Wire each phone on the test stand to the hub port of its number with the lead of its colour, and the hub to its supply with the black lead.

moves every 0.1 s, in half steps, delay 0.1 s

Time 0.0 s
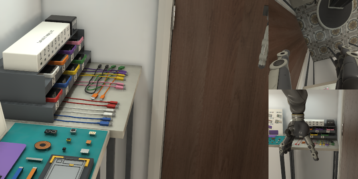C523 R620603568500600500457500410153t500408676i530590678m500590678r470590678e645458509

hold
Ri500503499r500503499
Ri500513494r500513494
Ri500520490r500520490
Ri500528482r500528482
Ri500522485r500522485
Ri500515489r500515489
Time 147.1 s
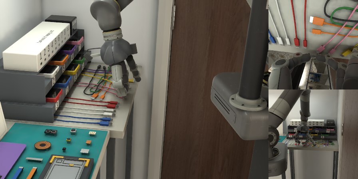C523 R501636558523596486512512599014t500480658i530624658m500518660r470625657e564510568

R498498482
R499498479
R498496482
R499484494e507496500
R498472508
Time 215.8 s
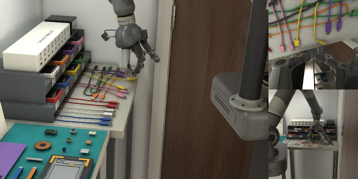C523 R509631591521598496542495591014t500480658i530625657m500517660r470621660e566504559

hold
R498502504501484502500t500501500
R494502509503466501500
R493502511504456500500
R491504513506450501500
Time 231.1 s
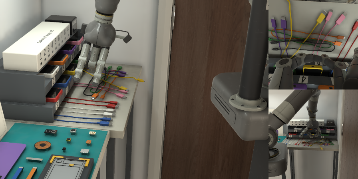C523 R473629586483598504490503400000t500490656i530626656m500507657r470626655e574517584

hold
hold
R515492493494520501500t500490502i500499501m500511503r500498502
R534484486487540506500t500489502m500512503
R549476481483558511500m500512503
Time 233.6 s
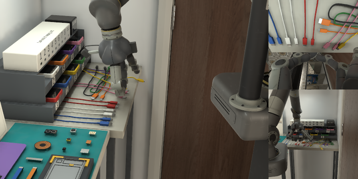C523 R500631551521598502515495599015t500480657i530625657m500518660r470625657e563502550

R500500500
hold
hold
R498502501
R488506503
R474510504
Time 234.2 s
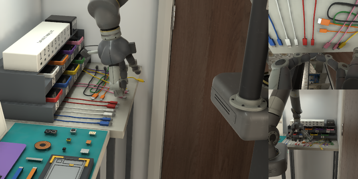C523 R498632551521598502515495599015t500480657i530625657m500518660r470625657e562503550

R465514505
R461516506
R461516506
R465518505
R479522504
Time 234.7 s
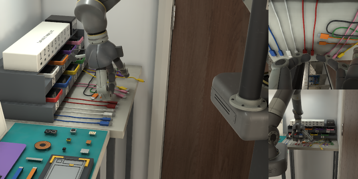C523 R488636552522598502515495599015t500480657i530625657m500518660r470625657e553510552

R492522503e486516511
R498518501
R500516500
R511510498
R517504497
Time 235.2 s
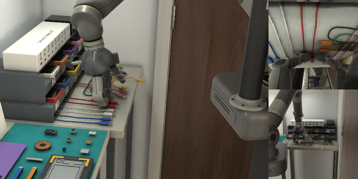C523 R488641552521598502515495599015t500480657i530625657m500518660r470625657e551512554

R513500499t500500501
hold
hold
hold
hold
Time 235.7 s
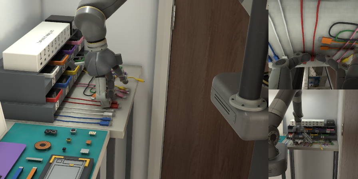C523 R489641552521598502515495599015t500480658i530625657m500518660r470625657e552512554

Rt500501500m500499500
R502502499t500505500m500495500
R502504499
Rm500495500
Rt500504500m500495500
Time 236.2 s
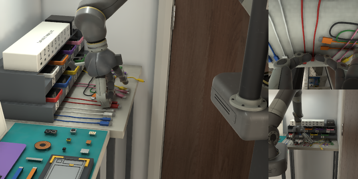C523 R489641552521598502515495599007t500484658i530625657m500514660r470625657e552512554

Rt500499500m500499500
Rt500502498i500497503m500495497r500499501
Rt500503498i500495504m500494497r500497502
Ri500494505r500497503
Ri500497503r500497502
Ri500495504m500494497r500495504
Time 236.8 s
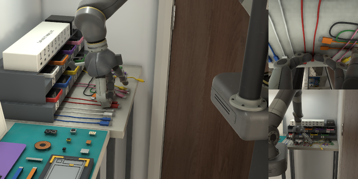C523 R489641552521598502515495599005t500484658i530621660m500512660r470622659e552512554

R500496500t500504498i500494505m500493497
R500488500502498499500t500505498i500496504m500492496r500494505
R494474499511488503500i500495504r500494504
R492464498521476508500t500506497m500491495r500494504
R491462494528464515500t500507497m500490495r500495504
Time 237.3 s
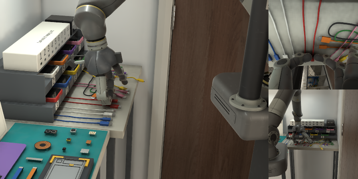C523 R488637552519598509509489599005t500484658i530615665m500512660r470614666e554508549

R489466493531452523500t500507496i500499500m500489494r500492505
R489472493528440534500t500508496i500499500m500488494r500492505
R489478490524432542500m500487493r500495503
R493482485519432538500t500508495r500496502
R492486484514434529500t500509495i500505496m500486492
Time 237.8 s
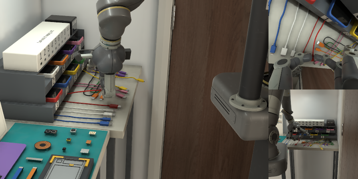C523 R485630551479592533466462586004t500484658i530606672m500512660r470605671e570495536

R489490486509436522500t500510494i500507495m500485491r500498501
R491492486510438515500
R492492484511440507500m500484490
R490492480514440503500t500511493
R487492480519432500500m500483489
